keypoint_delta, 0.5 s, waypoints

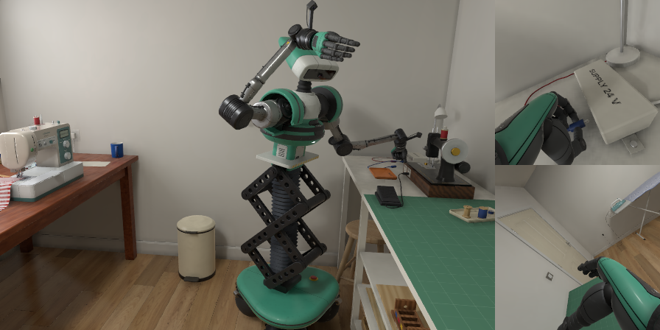R 315 -66 1206, 92 20 -34, -36 9 -93, 96, tips 15 -12 123, 21 106 124, 4 106 125, -13 107 122, -28 104 102. L 922 541 2204, 28 96 -2, -7 0 -100, 1, tips 17 -35 106, 19 -56 107, 7 -45 63, -10 -43 56, -22 -41 51. Base. Camera 555, 0 25 97, 100 -1 0

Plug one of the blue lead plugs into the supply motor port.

R499500500 L515500499501499505500500496t503481489i504518488m500500500r500500500l501500500 B500500500
